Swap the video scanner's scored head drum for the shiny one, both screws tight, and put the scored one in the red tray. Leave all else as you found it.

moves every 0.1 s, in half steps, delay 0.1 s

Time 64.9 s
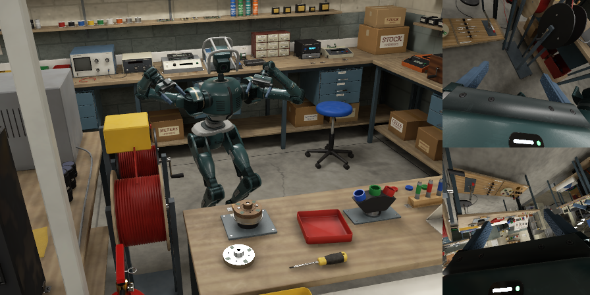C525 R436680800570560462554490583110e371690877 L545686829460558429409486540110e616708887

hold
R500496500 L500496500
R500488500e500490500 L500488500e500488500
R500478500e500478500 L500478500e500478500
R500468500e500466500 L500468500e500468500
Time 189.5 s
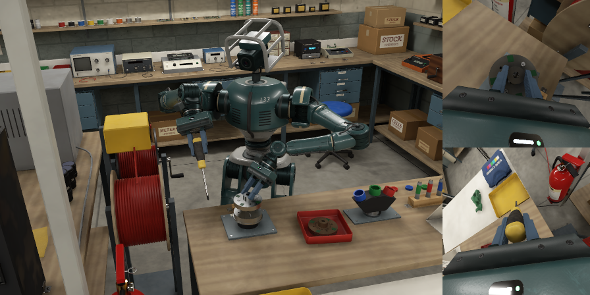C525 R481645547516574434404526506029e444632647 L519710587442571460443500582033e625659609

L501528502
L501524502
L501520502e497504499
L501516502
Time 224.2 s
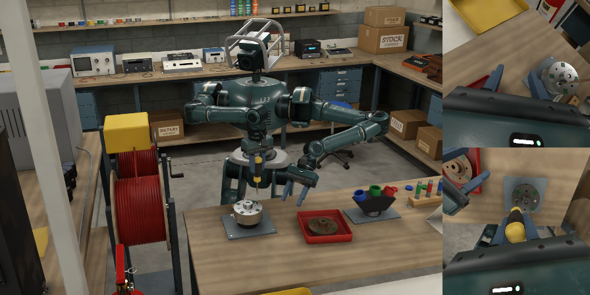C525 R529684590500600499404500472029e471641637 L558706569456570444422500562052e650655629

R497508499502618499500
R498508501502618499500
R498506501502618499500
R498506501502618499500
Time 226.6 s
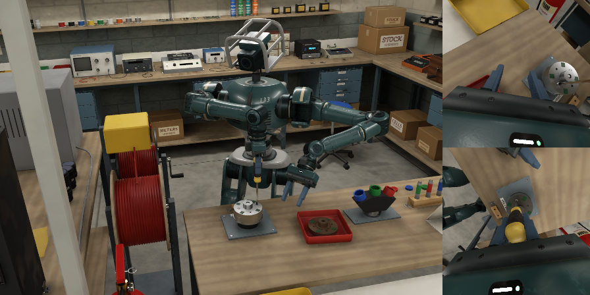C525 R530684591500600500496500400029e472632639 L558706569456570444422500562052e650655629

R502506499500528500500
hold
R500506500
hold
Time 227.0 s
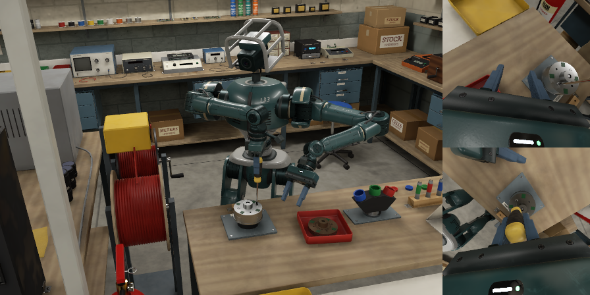C525 R530684591500600500474500403029e472631639 L558706569456570444422500562052e650655629

R500504500502498499500
R500496500502484499500
R501488502500464500500
R501486502500432500500
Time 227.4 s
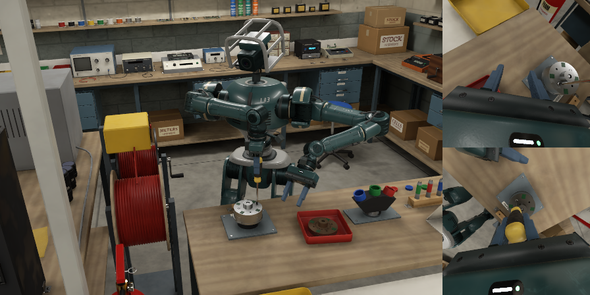C525 R530684591500600500482500402029e472631639 L558706568456571445422500562052e650655629

R499492503500402500500
R499500503500386500500
R498500501500382500500
R498500501500382500500
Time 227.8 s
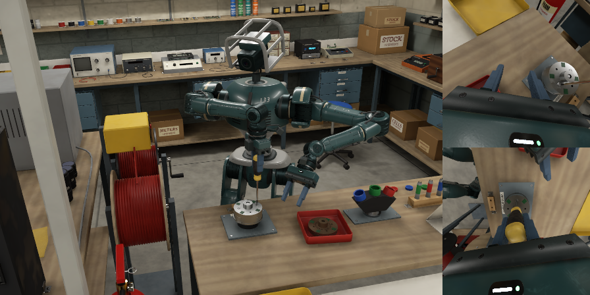C525 R529682591500600500551500414029e471632639 L558706568456570444422500562052e650655630

R499500503500382500500
R498500501500380500500
R498500501500380500500
R498500501499382498500
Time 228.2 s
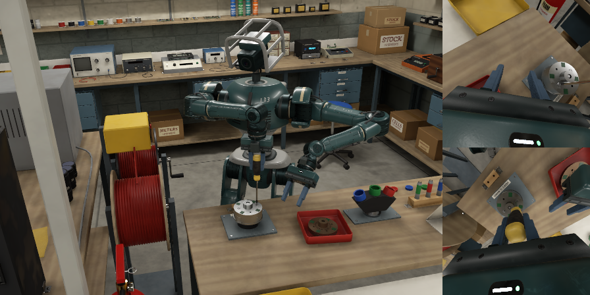C525 R529682591500600500600500495029e471635638 L558706569456570444422500562052e650655629

R498500501499382498500
R497498499500382500500
R499500498498382501500
R499500498500380500500
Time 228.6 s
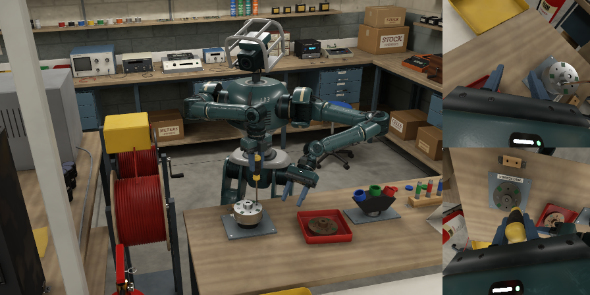C525 R529682591500600500576500565029e470637638 L558706569456570444422500562052e650655629

R499500498500380500500
R499500498500382500500
R499500498500382500500
R499500498500382500500
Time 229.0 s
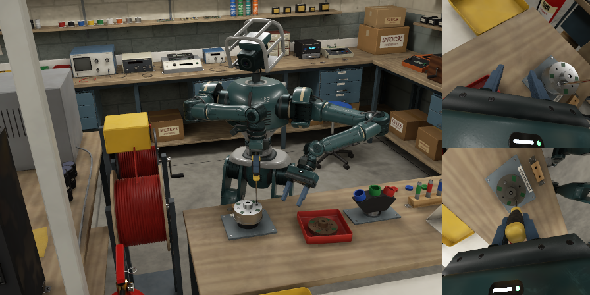C525 R528682591500600500500500600029e471638637 L558706569456570444422500562052e650655629

R501500497500382500500
R502500499500380500500
R502500499500384500500
R502500499500396500500
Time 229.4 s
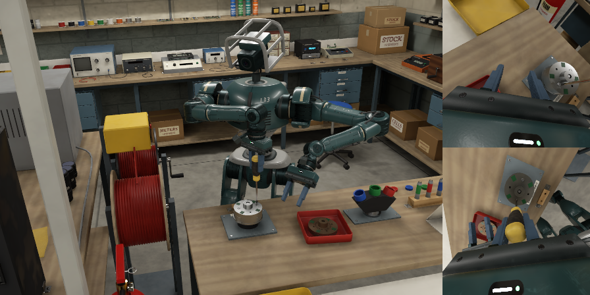C525 R529682591500600500417500556029e471640637 L558706569456570444422500562052e650655629

R502502499500412500500
R500510500500444500500
R500516500500482500500
R497514499500540500500
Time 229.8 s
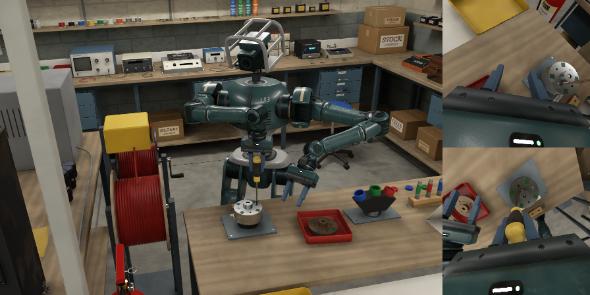C525 R529684590500600500401500517029e471641637 L558706569456570444422500562052e650655629

R498508501502590499500
R498508501502616499500
R499508503502622499500
R499508503502622499500
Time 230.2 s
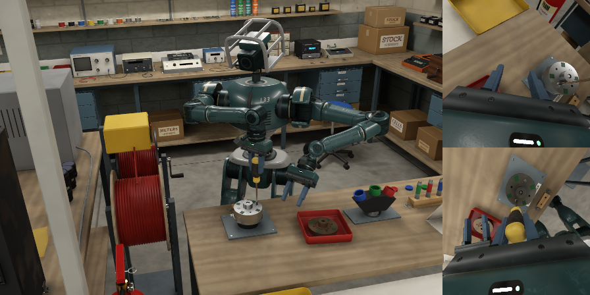C525 R529684590500600500431500572029e471641637 L558706569456570444422500562052e650655629

R499508503502622499500
R501508502503622501500
R501508504503622501500
R501508504501622502500
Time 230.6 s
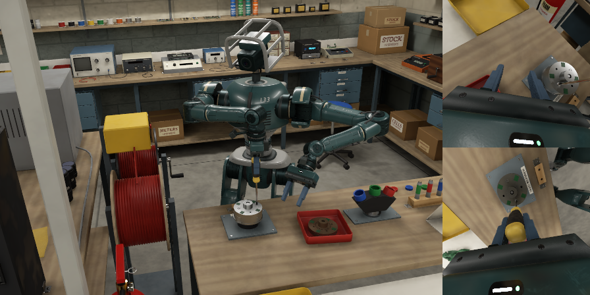C525 R528684591500600500511500599029e470640637 L558706569456570444422500562052e650655629

R501508504502622499500
R501508502502622499500
R503508501502622499500
R503508501502622499500
